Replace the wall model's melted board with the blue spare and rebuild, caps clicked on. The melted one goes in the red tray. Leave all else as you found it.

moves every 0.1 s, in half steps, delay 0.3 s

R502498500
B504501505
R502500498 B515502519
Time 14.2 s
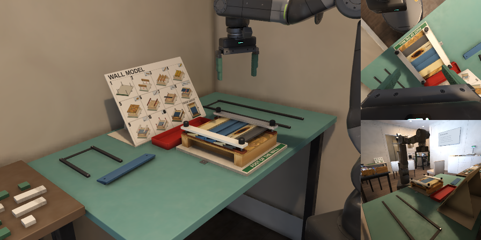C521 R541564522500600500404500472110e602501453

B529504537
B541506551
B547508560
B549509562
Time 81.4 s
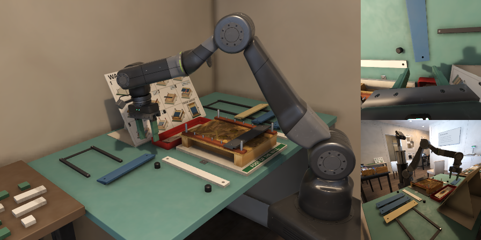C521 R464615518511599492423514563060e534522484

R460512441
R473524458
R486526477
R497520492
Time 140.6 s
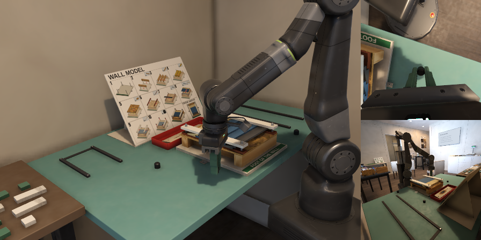C521 R519618468500600500466500406018e587499462

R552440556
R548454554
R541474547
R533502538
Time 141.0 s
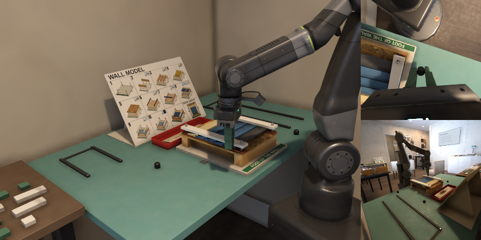C521 R531604480500600500466499406019e607499465

R526526530
R515530519
R505522508
R502512502
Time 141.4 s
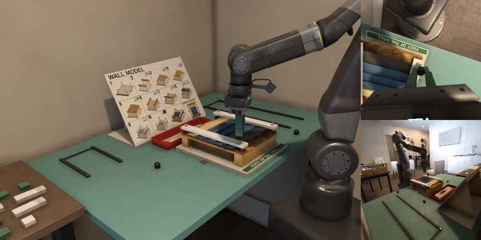C521 R539600489500600500466500406018e617500462

hold
hold
hold
hold
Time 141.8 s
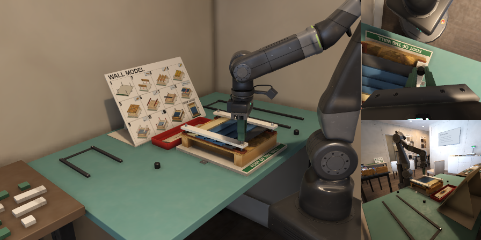C521 R541605491500600500466500406018e615500462

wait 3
R500504500
R498508498
R498510498
R500510500
R502512502
R500514500
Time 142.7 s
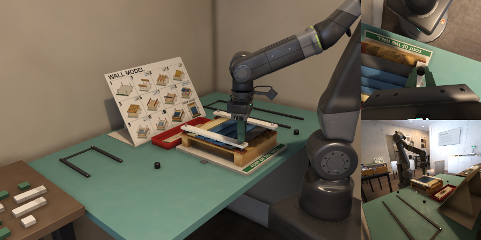C521 R541606491500600500466500406018e614500462

R500512500
R500512500
R500504500
R500498500
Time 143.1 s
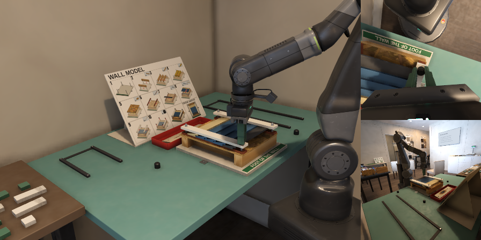C521 R540608491500600500466500406018e612499462

R500496500
hold
hold
R500500500
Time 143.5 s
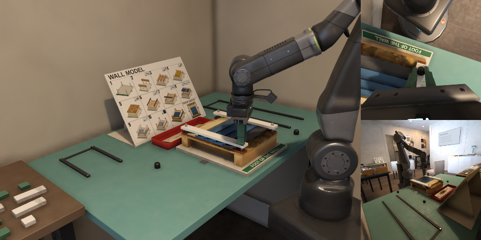C521 R540608491500600500466500406018e612500462

hold
hold
hold
R500500500500500500522
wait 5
R500494500
R500482500
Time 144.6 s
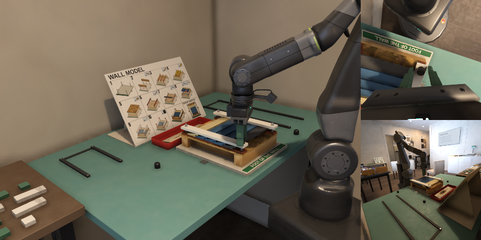C521 R540608491500600500466500406037e612499462

R496468502
R488454503
R472456504
R450478504
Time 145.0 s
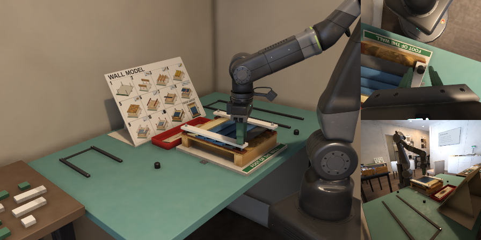C521 R540606491500600500466500406040e613500462

R427504505
R413522508
R405530509
R401532507
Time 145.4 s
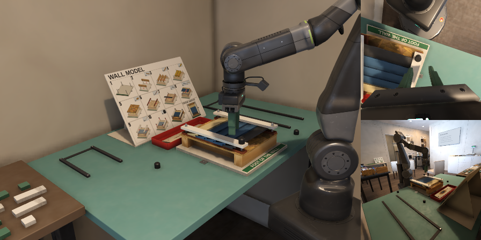C521 R532599492500600500466500406040e612499462

R401532507
R401532509
R401532509
R403532507
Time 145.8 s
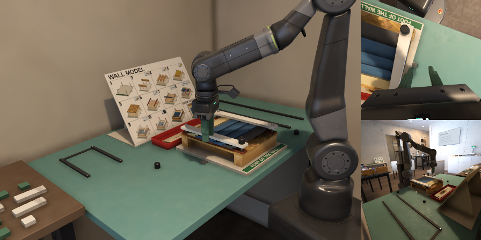C521 R511605493501600500466500406040e589499466

R405532507
R405530509
R415530508
R435534505
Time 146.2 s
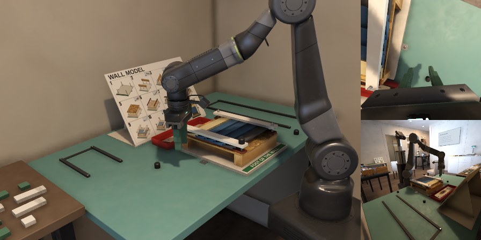C521 R490613495501600500466500406040e566504469

R458532503
R478526502
R494516502
R502506500500502502500
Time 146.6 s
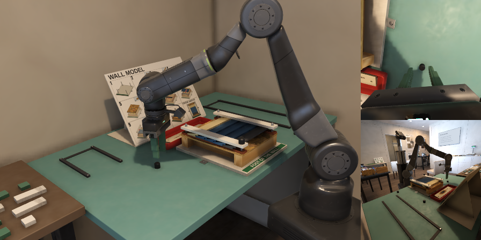C521 R473620497501600500466500406040e548511471

hold
hold
hold
hold
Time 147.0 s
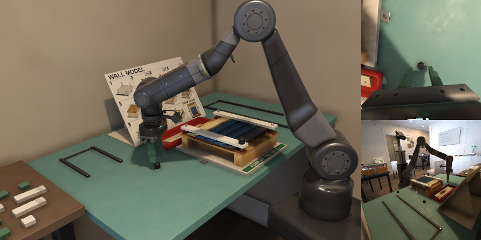C521 R471623497500600500465500406040e544514471

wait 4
R502508498
R504518498500498500500
R504526498
R502528500
R502522500
R502514500500500502460
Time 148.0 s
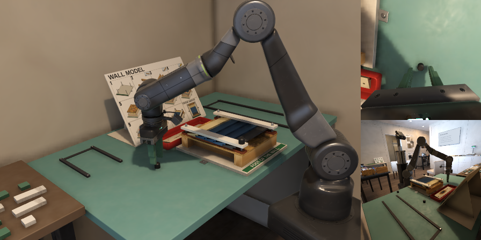C521 R471625497500600500466500406040e543514471

hold
R502502500
hold
hold
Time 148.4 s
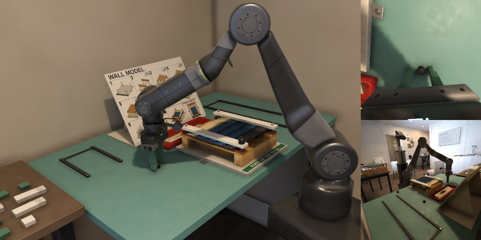C521 R471630497500600500466500406040e541516472

hold
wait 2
R502488500
R506474504
R517458521
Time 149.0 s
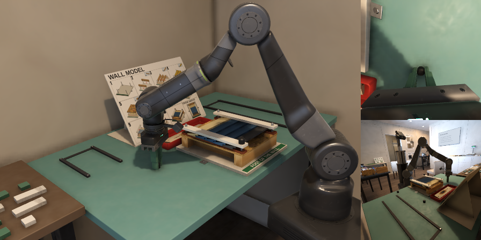C521 R471631497499600500466500406018e541516472

R529448540
R540440553
R546438561
R548436564
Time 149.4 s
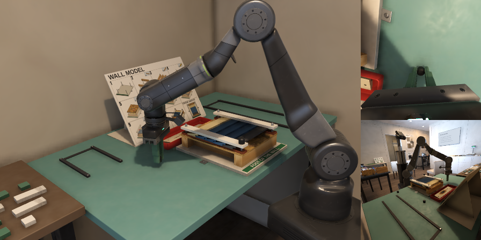C521 R474624500499600500466500406018e544514472

R548436564
R546436563
R544440561
R542454557
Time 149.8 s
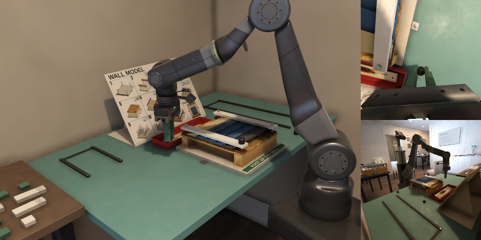C521 R483611513499600500466499406018e555509476

R539472551
R531500542
R524524532
R515530517
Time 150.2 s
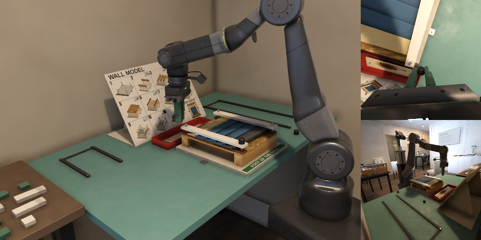C521 R492600526499600500466499406018e563506479

R508522507
R502510500
hold
hold
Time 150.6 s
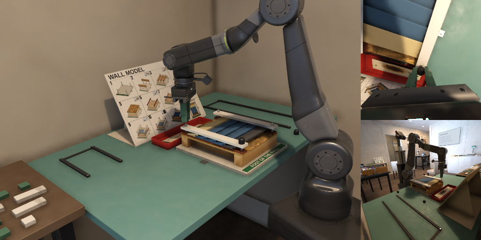C521 R496604532499600500466500406018e564506481

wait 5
R502504500
R502508500
R502510500
R502508500
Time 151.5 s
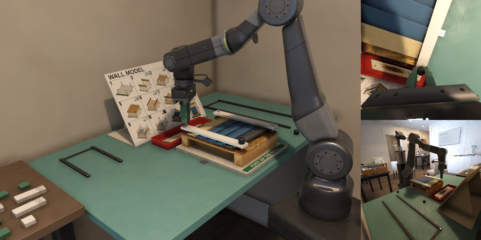C521 R496605532500600500466500406018e563506482

R502510500
R502512498
R502512498
R502512498
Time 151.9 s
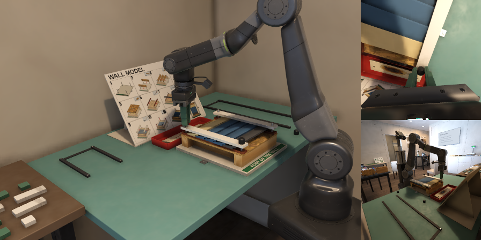C521 R496607532500600500466500406018e562506482

R502506500
R502498500
R502496500
hold
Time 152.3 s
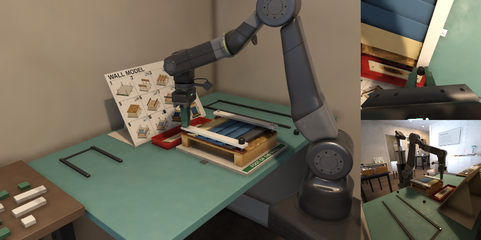C521 R496608532499600500466500406018e562507482

hold
R502496500500500500522
hold
hold
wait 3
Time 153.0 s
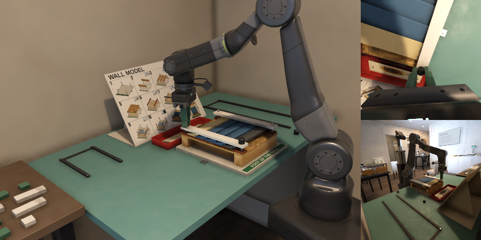C521 R496608532500600500466500406018e562507482

R502492498
R502480498
R506466504
R511452515
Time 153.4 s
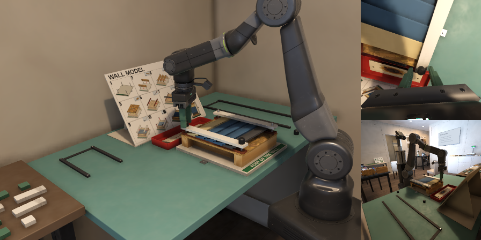C521 R496608532500600500466500406040e562507482

R522456530
R537478551
R547496570
R556506580
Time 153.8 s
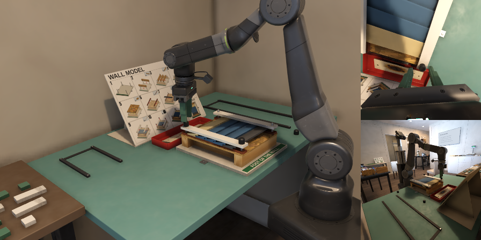C521 R497603532500600500466500406040e565505481

R560508584
R560508586
R558508586
R560510586
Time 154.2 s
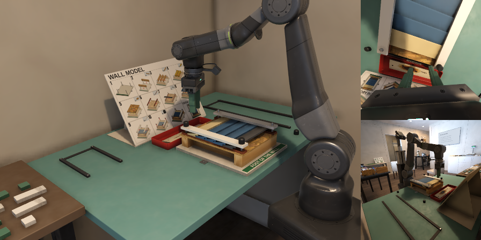C521 R507599547499600500466499406040e567506486

R558510584
R556510580
R551516574
R547526566
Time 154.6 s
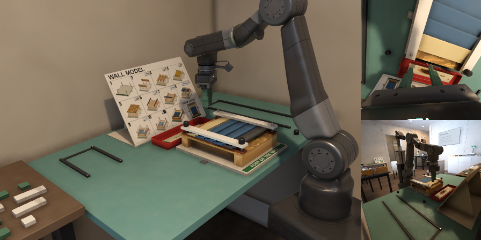C521 R519601566499600499466499406040e568508495

R540542557
R535558549
R529566542
R524562534
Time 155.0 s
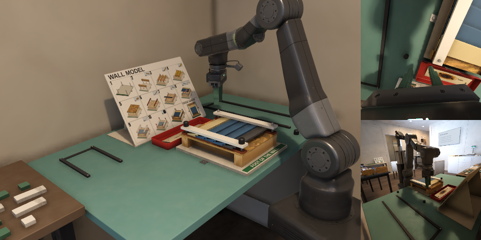C521 R530605582499600499466499406040e568511505

R516546523
R509530511
R504516502
R500506498
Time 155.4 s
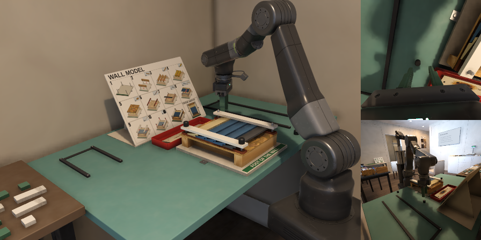C521 R537619592500600499466499406040e566517516

hold
hold
hold
hold
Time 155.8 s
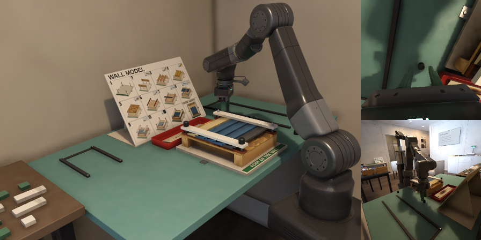C521 R538623594500600500466500406040e566519518

hold
hold
R500500498
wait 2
R500498498
hold
R500500498
R502508498
R502516498
R502524498
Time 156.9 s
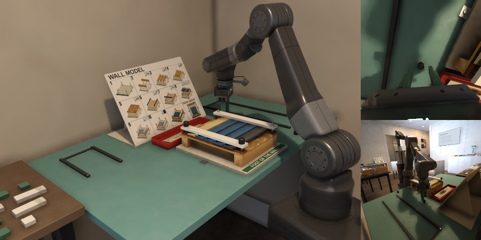C521 R538624593500600500466500406040e566519518

R500528498
R500522498
R500512498500502500460
hold
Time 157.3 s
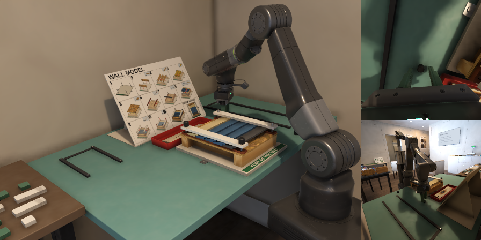C521 R538627593500600500466500406040e565520519

R500502498
hold
hold
hold
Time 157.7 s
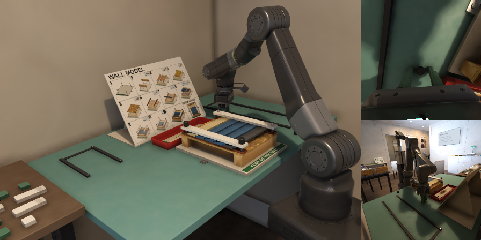C521 R538631593500600500465500406040e564521520

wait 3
R500486498
R499472492
R494452477
R489434463
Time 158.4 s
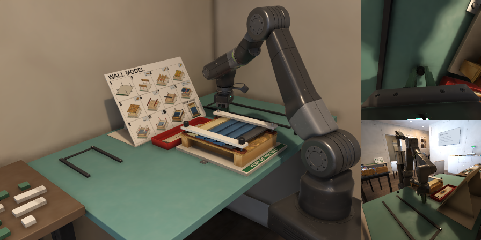C521 R538631593500600500465500406018e564521520

R485420453
R482416447
R482416445
R482422445
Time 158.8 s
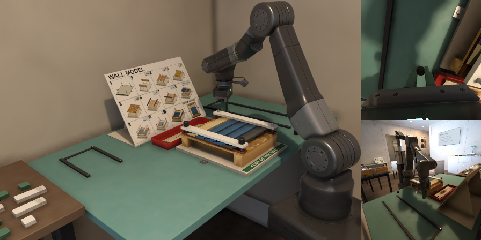C521 R537623590500600500465500406018e566516514

R482442447
R482466449
R483498453
R487524459
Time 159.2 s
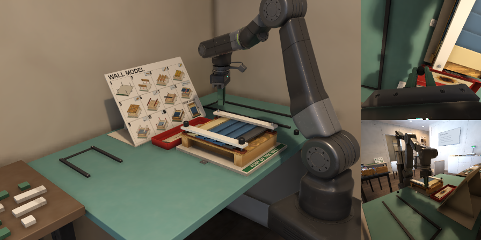C521 R533605579500600500465500406018e571509501

R494530475
R499522492
R500510498
hold
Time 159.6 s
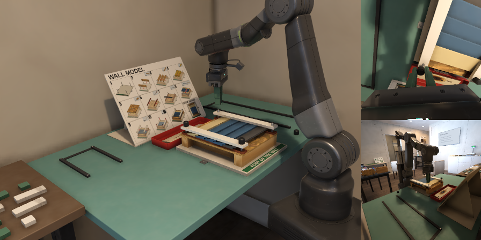C521 R528602567500600500465500406018e572506495

hold
hold
hold
hold
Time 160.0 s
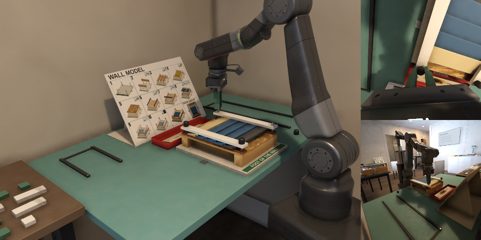C521 R528605567500600500465500406018e571507495

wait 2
R502502498
R504506498
R502508498
R502510498
R502512498
R502512500
R500510498
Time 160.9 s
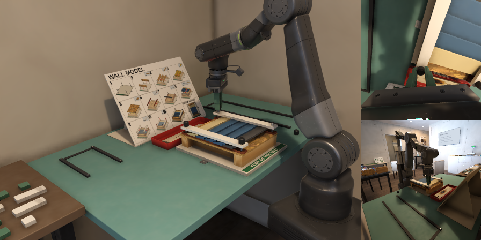C521 R528606567500600500465500406018e571507495

R500512498
R500504498
R502496498
R502494498
